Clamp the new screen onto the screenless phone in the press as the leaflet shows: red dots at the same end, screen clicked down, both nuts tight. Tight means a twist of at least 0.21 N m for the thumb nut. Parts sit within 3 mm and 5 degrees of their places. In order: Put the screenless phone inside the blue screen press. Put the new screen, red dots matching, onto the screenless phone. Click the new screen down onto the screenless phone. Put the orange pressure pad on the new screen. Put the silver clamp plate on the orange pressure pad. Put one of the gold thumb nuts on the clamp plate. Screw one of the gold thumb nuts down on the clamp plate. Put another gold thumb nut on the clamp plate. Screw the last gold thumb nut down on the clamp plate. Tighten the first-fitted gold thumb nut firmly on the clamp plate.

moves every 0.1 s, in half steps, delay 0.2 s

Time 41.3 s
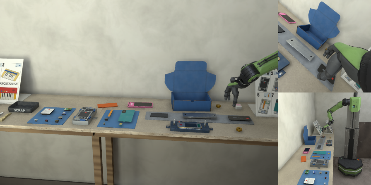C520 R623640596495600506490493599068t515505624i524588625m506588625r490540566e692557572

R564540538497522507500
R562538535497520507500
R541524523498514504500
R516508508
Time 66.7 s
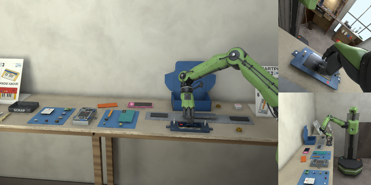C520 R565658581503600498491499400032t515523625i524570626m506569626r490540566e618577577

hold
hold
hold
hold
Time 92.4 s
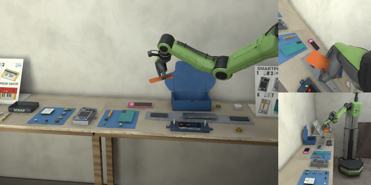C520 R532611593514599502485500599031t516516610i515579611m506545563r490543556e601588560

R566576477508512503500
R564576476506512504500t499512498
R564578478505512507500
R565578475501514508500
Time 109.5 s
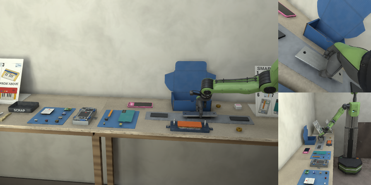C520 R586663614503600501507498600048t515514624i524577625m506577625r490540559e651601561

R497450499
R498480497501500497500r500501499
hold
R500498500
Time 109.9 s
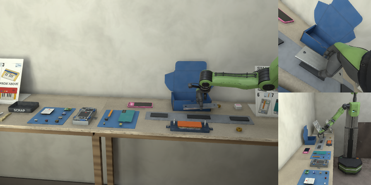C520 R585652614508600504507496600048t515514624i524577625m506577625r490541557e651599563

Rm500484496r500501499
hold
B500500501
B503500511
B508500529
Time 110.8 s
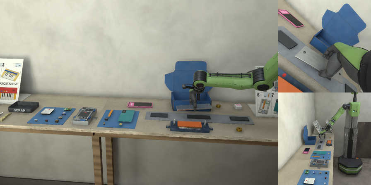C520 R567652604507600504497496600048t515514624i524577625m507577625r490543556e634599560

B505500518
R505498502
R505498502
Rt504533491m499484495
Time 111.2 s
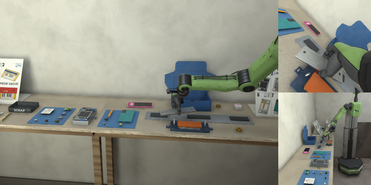C520 R551652595508600505489496599048t515514625i524577625m507577625r490543556e625599558

hold
hold
hold
hold
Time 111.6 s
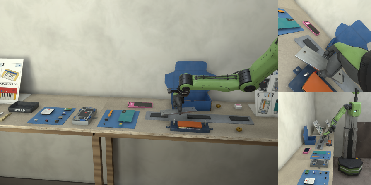C520 R552652595507600505489496599048t516514624i524577625m506577625r490543556e625599558

hold
hold
hold
R500492500
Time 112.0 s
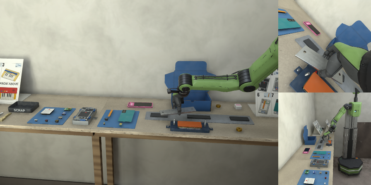C520 R551652595507600505488496599048t516514624i524577625m506577625r490543556e625599557

R502484499e500486500
R500478500e500478500
R500482500e499482498
hold
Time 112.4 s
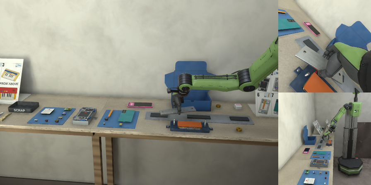C520 R551651595507600505488495599048t516514624i524577625m506577625r490543556e625598558

R499498498
hold
hold
R503498497
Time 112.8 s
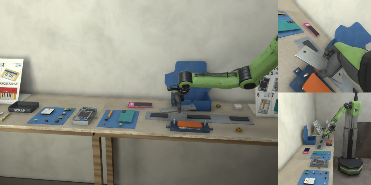C520 R551649595507600505488496599048t516514624i524577625m506577625r490543556e625596557

R514500486501506502500
R527504475499514503500t502533492
R540508462499520504500
R548510455498522505500
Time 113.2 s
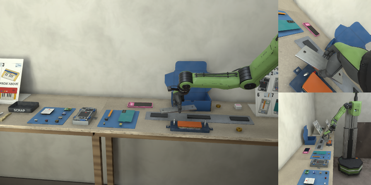C520 R553649593507600505491495600048t516514624i524577625m506577625r490543556e627596557

R553510451498524507500
R551510454498524507500
R534506471499516504500
hold
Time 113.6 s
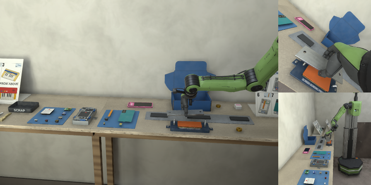C520 R563651584503600503508496600048t516514624i524577625m506577625r490543556e635599556

hold
R497500499499500498500
hold
hold
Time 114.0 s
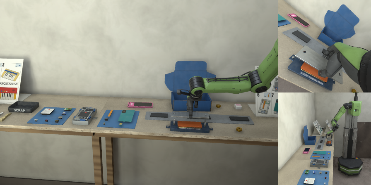C520 R565652582502600503512497599048t516514624i524577625m506577625r490543556e636600556

R501506497498498501500
R501516497498496501500
R501518497498496501500
R501514497t501533492
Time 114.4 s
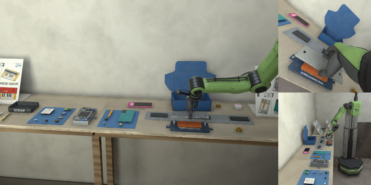C520 R566653581502600503512497599048t516514624i524577625m506577625r490543556e637600555

R501510497499498503500
R501506497
hold
hold
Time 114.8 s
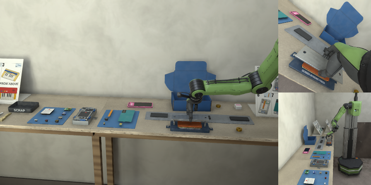C520 R566656581501600502510498600048t515514624i524577625m506577625r490543556e638600555

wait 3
R498498501500504500500
R499500503500506500500
hold
R500498500
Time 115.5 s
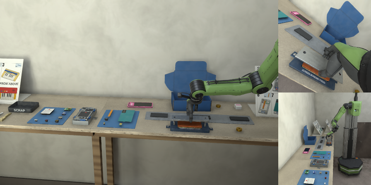C520 R566656581501600501511499599048t515514624i524577625m506577625r490543556e637600555

hold
hold
hold
hold
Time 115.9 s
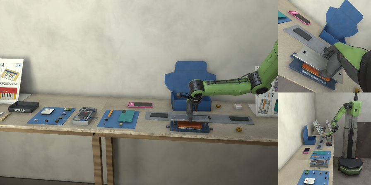C520 R566656582501600501512499599048t515514624i524577625m506577625r490543556e637600555

R502500499
R502502499
R502504499
R499504498
R499504498
R499506498498500501500
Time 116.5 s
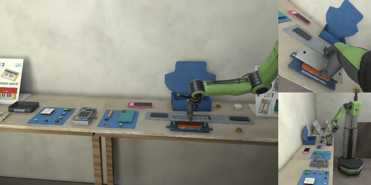C520 R566657582501600501512499599048t515514624i524577625m506577625r490543556e637601555

R500506500
Rt504533492i498482496
hold
hold
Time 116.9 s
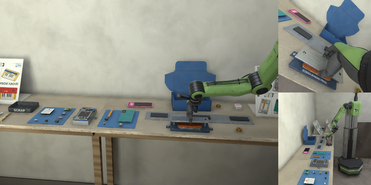C520 R566658582501600501512499599048t515514624i524577625m506577625r490543556e637601554

hold
hold
R500506500
R500514500498502501500
R501518497
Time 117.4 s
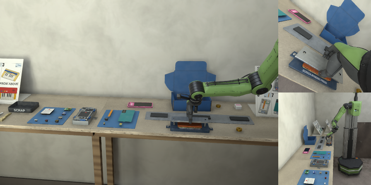C520 R566659582501600500512500599048t515514624i524577625m506577625r490543556e637601554

R501518497498502501500
hold
hold
hold
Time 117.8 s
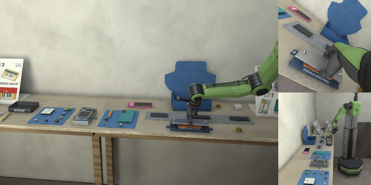C520 R566662581500600499513501599048t515514624i524577625m506577625r490543556e637602553

R500500500t502517498i499491499m500492498
Rt500499500i500499500m500499500
R499500498500500500500t500499500i500502500m500502500
Rt500498500i500503500m500503500
R499498498t500498500i500504500m500504500
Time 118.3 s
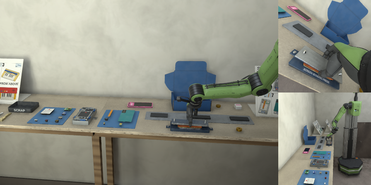C520 R566662582500600499513501599051t515512625i524577625m507577626r490543556e636602553

Rt500493500i500507500m500507500r500499502
Rt500495500r500499505
Rt500498500m500504500r500499506
Rt500501500r500499505
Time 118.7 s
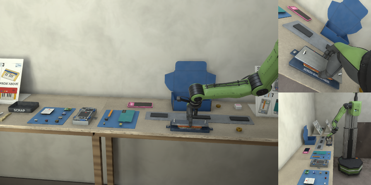C520 R566662581500600499513501599058t515509625i524582625m507582626r490543556e636602553

Rt500502500r500499505
R500492500r500499504
R500480500502500499500r500499503
R499462498505500496500
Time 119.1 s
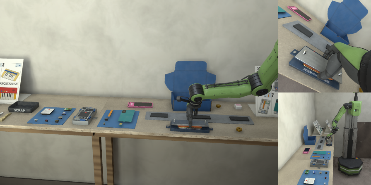C520 R566662581500600499513501599063t515507625i524586625m507586625r490541563e636602553

R499446498507500495500r500500501
R499450498505500496500
R500474500
hold
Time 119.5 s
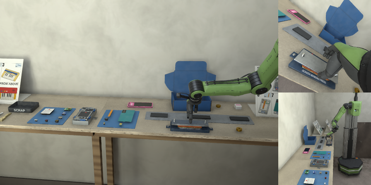C520 R566653581502600502513498599063t515508625i524586625m507586625r490540566e636600555

hold
R500500500500500500500
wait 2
R528500496503500503500t500508500i500495500m500495500
R559500492509502507500t500510500
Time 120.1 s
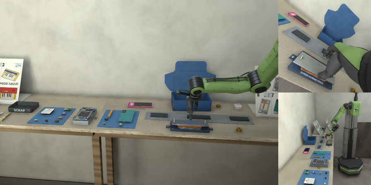C520 R566652581503600503513497599063t515508625i524586625m507586625r490540566e636600556

R587498488510500511500t500504500i500495500m500495500
R601496485510498511500t500504500i500495500m500495500
R608498482509496512500t500499500i500499500m500499500
R608500482506496511500t501513498i499494499m500494498r500500499
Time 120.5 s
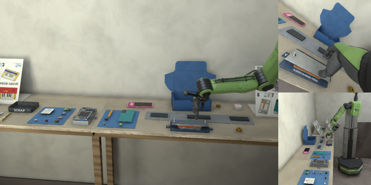C520 R579652580497600509514492599051t515515625i524581625m507581626r490540566e653595562

R608502482503498508500t500502500i500498500m500498500r499500500
R607502485499500504500t501512498i500493499m500493498r500500499
R607504485497500503500t500496501i500500501m500500501r500500501
R607504485494502500500i500501500
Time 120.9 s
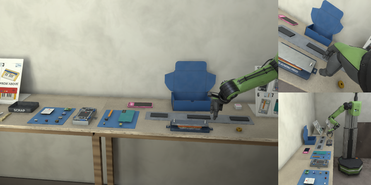C520 R598651577490599512512489599039t515522624i523576625m507576624r490540566e667584568

R607504483491504499500
R601504485491506499500
R564502490493506498500
R526502495
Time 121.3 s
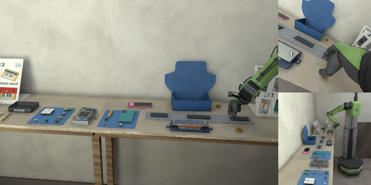C520 R620651574489599508513493599042t515519625i524576625m507576625r490540566e676566576

R503502497
hold
hold
hold
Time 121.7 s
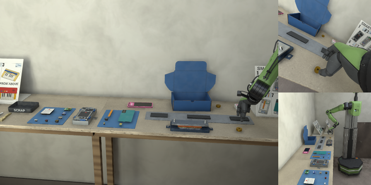C520 R629652573489599506516496599043t515518625i524576625m507576625r490540566e677560578

R499534503498500494500
R497568503494500489500
R498570501493502488500
R500550500495500491500
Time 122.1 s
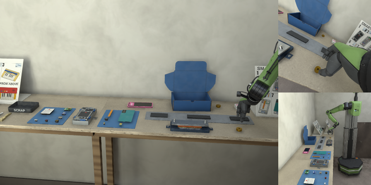C520 R628654573491599505516496599043t515518625i524576625m507576625r490540566e679563576

R500534500496500495500
R498524501499500496500
R498516501499500496500
R500510500
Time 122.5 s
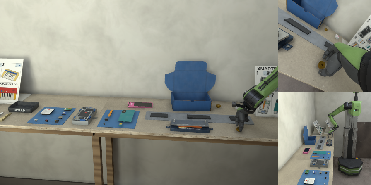C520 R629666573498600501516500599043t515518625i524576625m507576625r490540566e683576566

R500506500
R499502498
hold
hold
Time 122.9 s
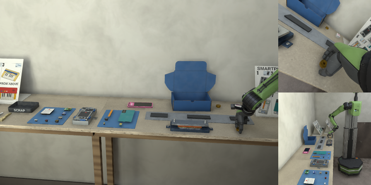C520 R629669573500600500516500599043t515518625i524576625m507576625r490540566e683579565

hold
R500498500t500506500i500496500m500495500
R500498500502500499500
Rt500506500i500496500m500495500
Rt500505500i500496500m500495500
Rt500505500i500496500m500495500
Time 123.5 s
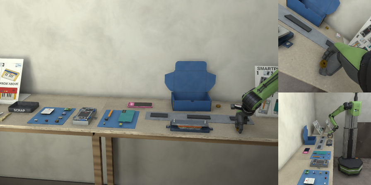C520 R628668573500600500516500599036t515522625i524574625m507572625r490540566e683579565

Rt500505500i500496500m500495500
Rt499505500i500496501m500495500
Rt499500499i500496500m500499499
Ri500495500m500500499
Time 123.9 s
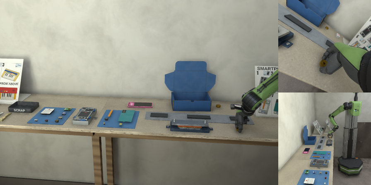C520 R628668573500600500516500599025t516527625i524568625m507567626r490540566e683579564

Rt500503499i500498499m500498499
Rt501513498i500496499m500494499r500500498
R500498500t502519495i499494498m499491497r500500497
R500490500501500502500t502516496m499492498
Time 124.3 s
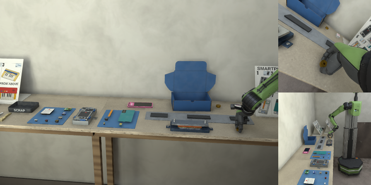C520 R628668573500600500516500599024t515527624i524565625m507566625r490540566e683579564

R502480499501500504500t501517495i499493498m499491496r500500497
R502466499504500505500t501516495r500500497
R502454499505500507500
R502436499506498511500m500491497r500500497
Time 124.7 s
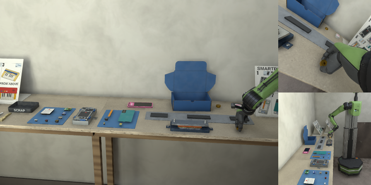C520 R628667573498600501516499599021t516530624i524565625m506566626r490540563e683577566

R501428497507498512500t500518495i499492498m500490497
R501450497505498509500t501520494i498491498m500489496r500501497
R499480498t501522493i498490497m500487495r500501497
hold
